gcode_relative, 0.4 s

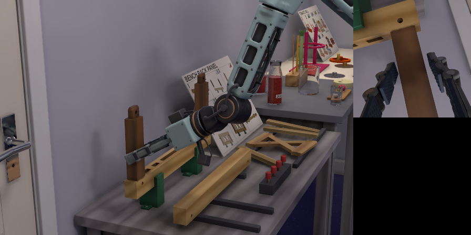R 578 344 932, 87 6 -49, -7 100 0, 55. Base. Camera -190 1494 1419, 48 -83 -28, -87 -50 -2

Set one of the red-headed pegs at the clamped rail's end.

G91 G1 X-16.7 Y-1.7 Z9.4
